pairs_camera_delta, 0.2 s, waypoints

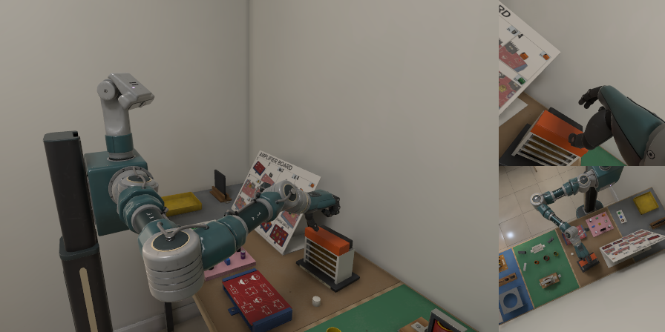R 222 156 909, 41 75 52, 72 -62 32, 62, tips 15 9 124, 24 85 126, 6 85 125, -10 40 66, -21 39 60. Base. Camera 1415, 0 -95 -30

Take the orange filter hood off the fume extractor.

position x=+1 y=+8 z=+5 rotation rx=+0.1 ry=+0.0 rz=-0.1 grip=-2 thumb thumb_x=+0 thumb_y=+1 thumb_z=+0 index index_x=+0 index_y=-1 index_z=+0 middle middle_x=+0 middle_y=+0 middle_z=+0 ring ring_x=+0 ring_y=+0 ring_z=+0 little little_x=+0 little_y=+1 little_z=+0
